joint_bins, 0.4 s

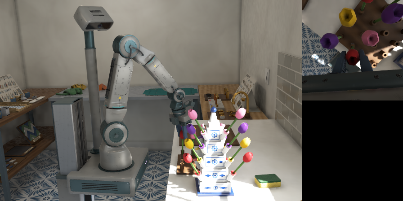R joints -27 7 11 134 2 30 -13, 348 228 1065, 11 13 -99, 76 -65 0, 28. Torso joints 609. Base. Camera 477 -1297 1608, -18 96 -23, 98 17 -4

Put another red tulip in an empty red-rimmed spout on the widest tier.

130 110 128 116 132 158 124 57 128 128 128 128
